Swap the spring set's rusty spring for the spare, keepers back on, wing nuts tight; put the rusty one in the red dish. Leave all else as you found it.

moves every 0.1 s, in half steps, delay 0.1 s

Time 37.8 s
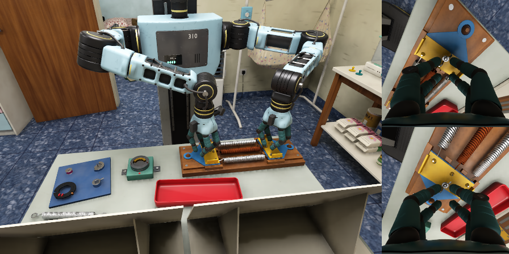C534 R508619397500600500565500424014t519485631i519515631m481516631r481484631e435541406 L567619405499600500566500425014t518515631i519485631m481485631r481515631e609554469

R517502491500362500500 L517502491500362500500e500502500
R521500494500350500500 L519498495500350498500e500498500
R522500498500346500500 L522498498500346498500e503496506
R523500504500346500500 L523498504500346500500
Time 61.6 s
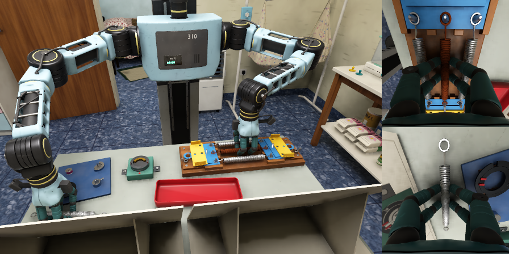C534 R411631345500600500500500600012t518486630i519514631m481514631r481486631e392555416 L544625405500600500513500401012t519513630i519486631m481486631r481513631e601558455

R502444502 L501464504
R501446504 L500466502
R500456502 L500472502
R501474504500500502500 L500482502
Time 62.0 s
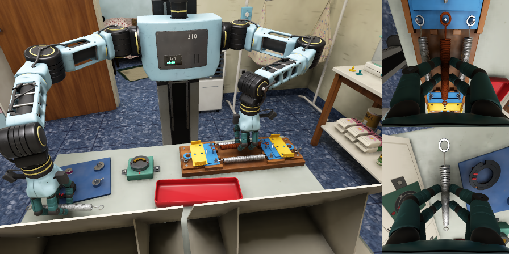C534 R411623345500600500500500600012t518486630i519514631m481514631r481486631e391552417 L544620405500600500513500401012t519513630i519486631m481486631r481513631e601556455

R502486502
hold
hold
hold
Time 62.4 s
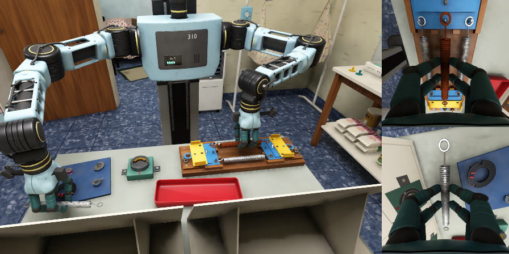C534 R412621345499600500500500600012t518486630i519514631m481514631r481486631e391551417 L544619405500600500513500401012t519513630i519486631m481486631r481513631e601556455

L493488493500500502500
L480480479e479488473
L455476453500502500500
L433480430500504500500
L416486411500506500500
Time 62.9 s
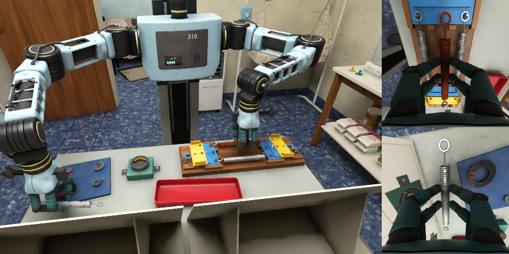C534 R412620345499600500499500600012t518486630i519514631m481514631r481486631e391551417 L541616401500600500512500401012t519513630i519486631m481486631r481513631e598554452

L406490398500506500500
L401494393498506500500
L401498393498506500500
L406502400
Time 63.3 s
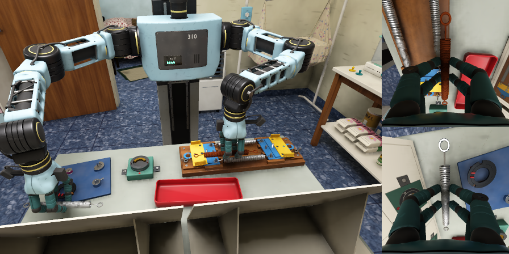C534 R412621345499600500499500600012t518486630i519514631m481514631r481486631e391551417 L527615385500600502509502400012t519513630i519486631m481486631r481513631e582555438

L414506409496504501500
L424510424496504501500
L438512435496504501500
L458516456
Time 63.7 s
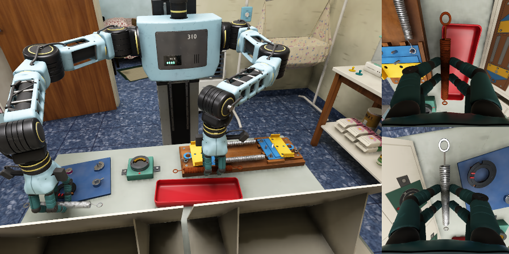C534 R411621345499600500499500600012t518486630i519514631m481514631r481486631e391551418 L512616370500600502506502400012t519513630i519486631m481486631r481513631e560556429

L475520474496502501500
L490516490
hold
hold
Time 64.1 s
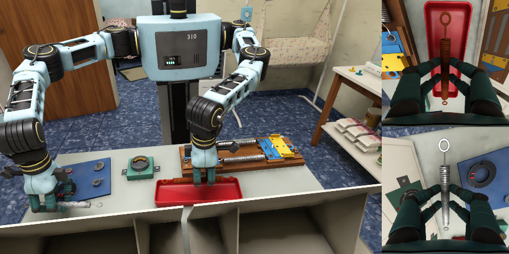C534 R411621345499600500499500600012t518486630i519514631m481514631r481486631e391551418 L506619363500600501505501400012t519513630i519486631m481486631r481513631e547558428

L500498502
hold
hold
hold
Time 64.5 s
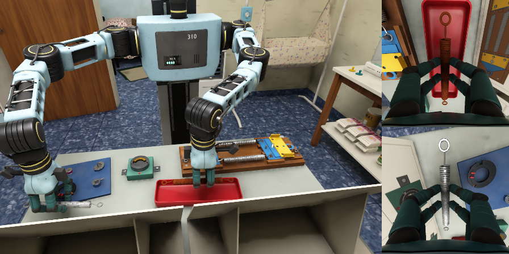C534 R411621345499600500499500600012t518486630i519514631m481514631r481486631e391551418 L506619363500600501505501400012t519513630i519486631m481486631r481513631e547558428

L505514505498502500500
L509530505498504500500
L509548505e492520501
L507554503e484522503
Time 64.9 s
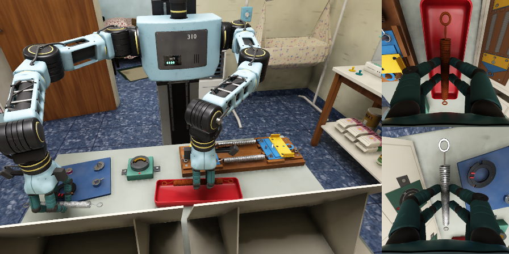C534 R411621345499600500499500600012t518486630i519514631m481514631r481486631e391551418 L506621363500600500504500400012t519513630i519486631m481486631r481513631e547559428

L503550504500502500500e480518503
L501540504
R501496504 L501524506
hold
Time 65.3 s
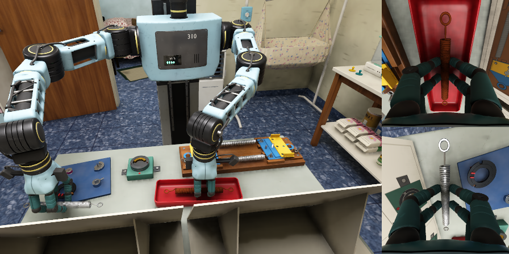C534 R411621345499600500499500600012t518486630i519514631m481514631r481486631e391551418 L507630363500600500503500400012t519513630i519486631m481486631r481513631e546562428

hold
hold
hold
L503502504t500493497i500512495m500512495r500488495
Lt500501500i500500501m500501500r500501500
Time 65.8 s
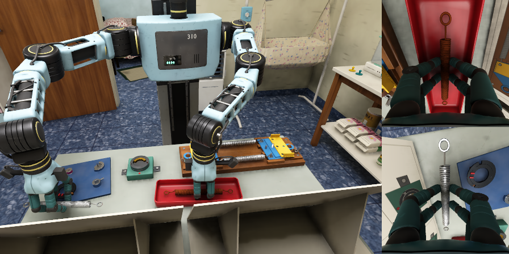C534 R411621345499600500499500600012t518486630i519514631m481514631r481486631e391551418 L507631363500600500503500400011t519513630i519486631m481486631r481513631e545562428

Lt500502500i500498500m500498500r500502500
Lt500502500i500497500m500497500r500503500
hold
hold
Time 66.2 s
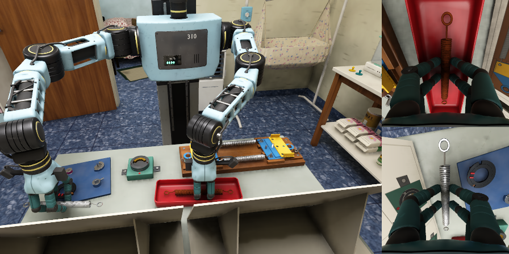C534 R411621345499600500499500600012t518486630i519514631m481514631r481486631e391551418 L507631363500600500503500400016t519516631i519484631m481483631r481516631e545562429

R502490502 L503494504i500498500
R500478502 L503480504i500498500
R518466509e502480502 L503458504i500498500
R548460520 L503432504i500499500
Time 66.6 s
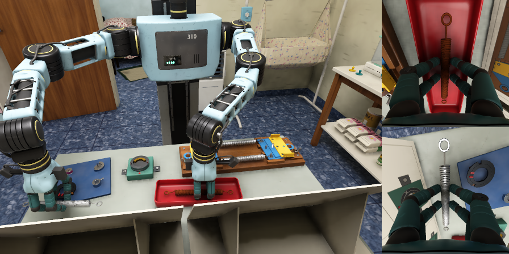C534 R411620345499600500499500600012t518486630i519514631m481514631r481486631e391551418 L507630363500600500503500400018t519517631i519483631m481482631r481516631e546562428

R583462535500498500500 L515420514500500502500t500501500r500502500
R609468546 L542418531499498506500
R624476552500496500500 L569432549500496510500
R631480557 L592448561500496512500t500501500
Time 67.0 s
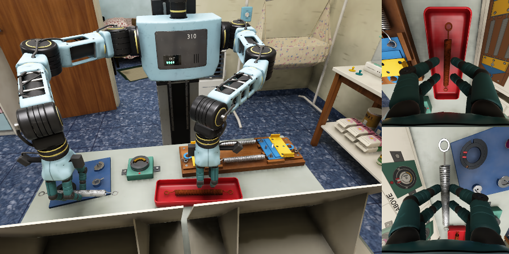C534 R424614350499600500499500600012t518486630i519514631m481514631r481486631e390548418 L510618365499600499503499400019t519517631i519482631m481482631r481518631e552557428

R634484558500496498500e528488483 L601462568500496514500m500499500
R630486561e537486478 L604472572500496514500
R630490561502496498500e546486474 L604480574503496516500
R630492563 L606484575503496516500
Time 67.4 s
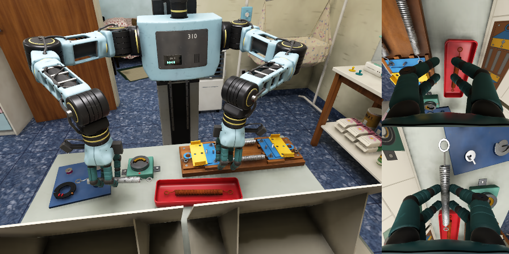C534 R443611357499600499497501600012t518486630i519514631m481514631r481486631e394546416 L523612374492600498505498400020t519518631i519482631m481482631r481518631e576555435

R630494563502496500500 L608488575503496516500e608498585
R630494563500496498500 L608488575500496514500
R630496563500496498500 L608492575500496514500
R628498563500496498500e578496472 L606494573500496514500
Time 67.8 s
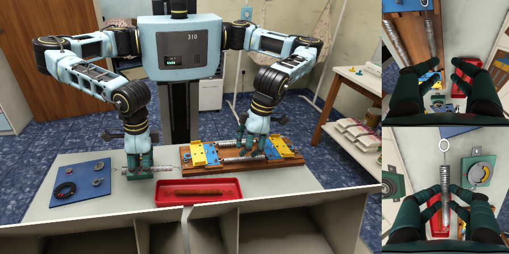C534 R467610368499600500495500600012t518486630i519514631m481514631r481486631e403544411 L543609387483598497508499400020t519518631i519482631m481481631r481518631e595555449

R628500563e587494475 L604496574503498516500
R628500563502496498500e592496478 L601500570502498514500
R628502563500496498500e597500484 L597502567500498514500
R626502564e603506486 L587504560500496512500
